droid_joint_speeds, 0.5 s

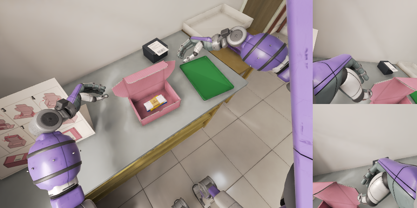R joints 69 58 -35 83 104 -46 23, 611 -261 990, 8 81 -57, 100 -10 0, 24, tips 15 27 124, 21 66 125, 4 66 126, -13 66 122. L joints 73 30 -23 75 81 -62 23, 647 121 989, -8 -82 -57, -99 10 0, 23, tips 15 -28 124, 21 -66 125, 4 -66 125, -13 -67 122. Torso joints 417. Base. Camera 243 101 1453, 44 -24 -87, -56 -83 -6

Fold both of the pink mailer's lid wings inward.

[-0.07, -0.17, -0.09, 0.10, -0.05, 0.32, 0.15, 0.88, 0.000, 0.013, 0.000, 0.000, -0.015, 0.000, 0.000, -0.015, 0.000, 0.000, -0.014, 0.000, -0.13, -0.21, -0.01, 0.06, -0.06, 0.24, 0.11, 0.88, 0.001, -0.014, 0.000, 0.000, 0.014, 0.000, 0.000, 0.014, 0.000, 0.000, 0.014, 0.000, 0.000, 0.000, 0.000, 0.000]
